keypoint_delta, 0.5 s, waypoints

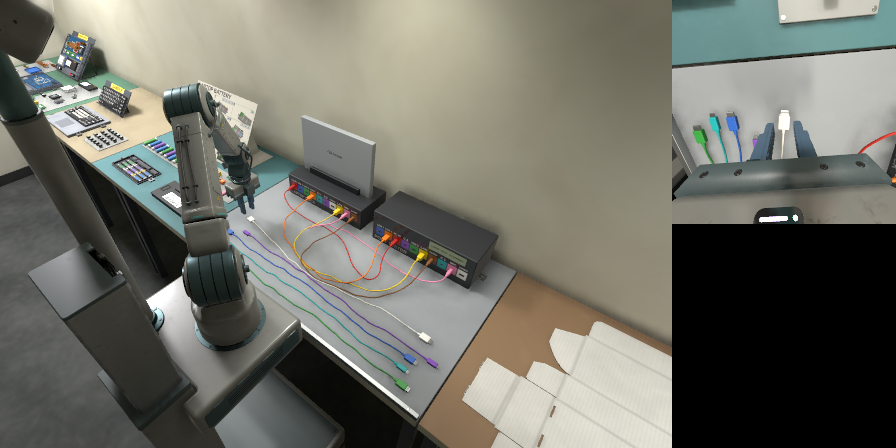R -324 835 1051, 1 100 0, 65 0 76, 27. Base. Camera 890, 0 66 75, 100 1 0

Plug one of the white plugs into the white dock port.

R508518491496500504504500496 B500500500
